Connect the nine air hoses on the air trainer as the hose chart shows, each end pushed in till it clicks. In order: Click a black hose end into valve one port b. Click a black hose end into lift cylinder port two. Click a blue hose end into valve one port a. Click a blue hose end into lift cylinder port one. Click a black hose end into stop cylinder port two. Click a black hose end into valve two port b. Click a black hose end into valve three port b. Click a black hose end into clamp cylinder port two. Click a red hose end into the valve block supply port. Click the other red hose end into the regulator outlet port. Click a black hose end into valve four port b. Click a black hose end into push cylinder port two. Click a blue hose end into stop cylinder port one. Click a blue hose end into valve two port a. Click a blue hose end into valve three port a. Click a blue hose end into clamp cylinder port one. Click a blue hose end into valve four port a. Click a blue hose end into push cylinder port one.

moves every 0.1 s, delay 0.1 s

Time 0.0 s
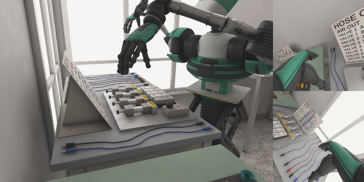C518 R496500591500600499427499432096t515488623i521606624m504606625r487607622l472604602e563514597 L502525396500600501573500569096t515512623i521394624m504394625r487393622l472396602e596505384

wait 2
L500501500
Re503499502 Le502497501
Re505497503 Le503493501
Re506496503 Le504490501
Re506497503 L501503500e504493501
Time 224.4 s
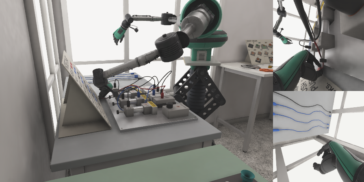C518 R462523652483566573435548441014t515526624i515568625m506544574r490540566l479539559e561476662 L454584491456580540451515414001t515466624i516443624m506456568r490459561l478459555e534514439

L504480499
L504473498m500500499r500500499l501500499
L503476498t500497499i500502500m500499498r500499498e505484489
L502484499t499503502i499495503m500500506r500501505l501501505
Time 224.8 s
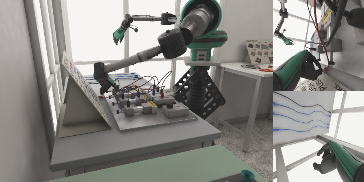C518 R462523652483566573435548441014t515526624i515568625m506544574r490540566l479539559e561476662 L456576491456580540450515414000t516461623i517447623m506456567r490459560l479459554e537509435

L501491499t499501502i499498503
Lt499500501i500500501
L500499500t500496500i501506499
Lt500495500i501505499m500500501
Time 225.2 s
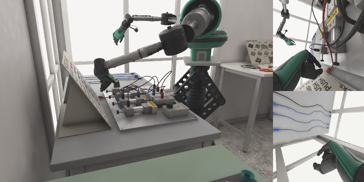C518 R462523652483566573435548441014t515526624i515568625m506544574r490540566l479539559e561476662 L456573491456580540450515415000t515461624i516446625m506456574r490460566l479461560e537507434

hold
Lt500496499i500504499
Lt501493498i501507498m500500499r500500499l500500499
L502500498497501498500t500498498i500502499
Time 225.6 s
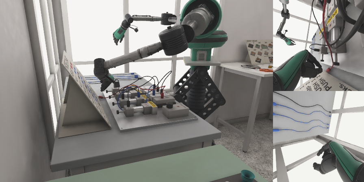C518 R462523652483566573435548441014t515526624i515568625m506544574r490540566l479539559e561476662 L456573491456580540450515415000t515459625i516448626m506457574r490460565l479461560e537507434

L504500496494502495500t500507500i499493500r499500500
L507500494490502492500t500513500i499487500m500500501r500500501l500500501
L509501493488503490500t500512500i499487500
L509502492486503489500r500500501
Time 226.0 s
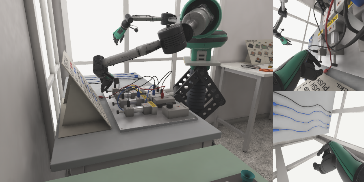C518 R462523652483566573435548441014t515526624i515568625m506544574r490540566l479539559e561476662 L459574488466589531449510415007t515469624i516437625m506456574r490460566l479461560e535505434

L508505492487503490500
L506512494490502493500
L503518497495501496500
L501517499498500498500
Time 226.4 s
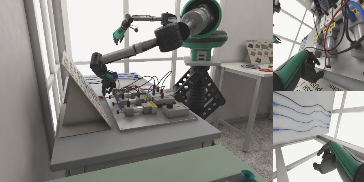C518 R462523652483566573435548441014t515526624i515568625m506544574r490540566l479539559e561476662 L462579485476595519447504415012t515472624i516434625m506456575r490460566l479461560e532505437

L501513500
L500507500
L500503500
hold
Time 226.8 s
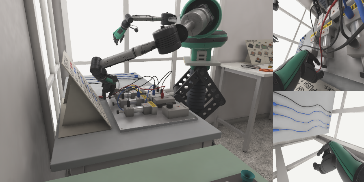C518 R462523652483566573435548441014t515526624i515568625m506544574r490540566l479539559e561476662 L462582485477596519447504415012t515472624i515435625m506456575r490460566l479461560e531507438

Li499499500
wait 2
L501501499t500498500i500501500
L502500497t500496500i500503500
L503500497t500496500
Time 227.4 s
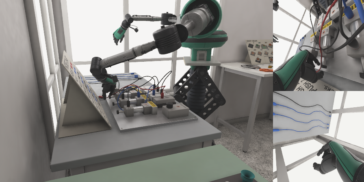C518 R462523652483566573435548441014t515526624i515568625m506544574r490540566l479539559e561476662 L462582485477596518447504415010t515471624i515435625m506456575r490460566l479461560e532506438

L502500497t500496500i500504500
L502501498t500497500i500504500
L501502499t500497500
Lt500497500i501505500
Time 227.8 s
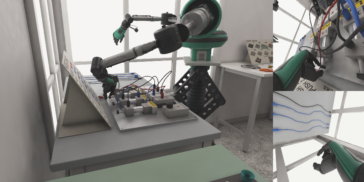C518 R462523652483566573435548441014t515526624i515568625m506544574r490540566l479539559e561476662 L463582484477595518447504415004t515467624i515438625m506456574r490460566l479461560e532506437

Lt500497500
Lt500496500i501505500
Li501506500
Lt500501500i501507500
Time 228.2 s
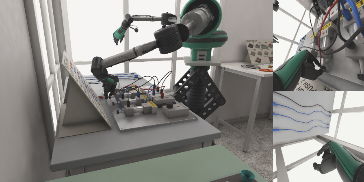C518 R462523652483566573435548441014t515526624i515568625m506544574r490540566l479539559e561476662 L463582484477595519447504415000t515463624i516440626m506456574r490460566l479461560e532506437

Li501508499
Li501510498
Li502510498
hold
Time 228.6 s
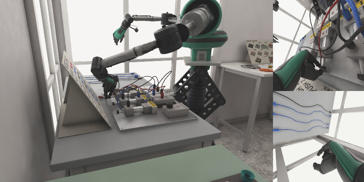C518 R462523652483566573435548441014t515526624i515568625m506544574r490540566l479539559e561476662 L463582484477595519447504415000t515465624i516447626m506456574r490460566l479461560e532506437

L500501499t500496499m500500499l500500499
L500500499t500491498i501509497m500500497r500500498l500500498
Lt501487496i502513495r500500497l501500497
Lt501487496i502514495m500500497
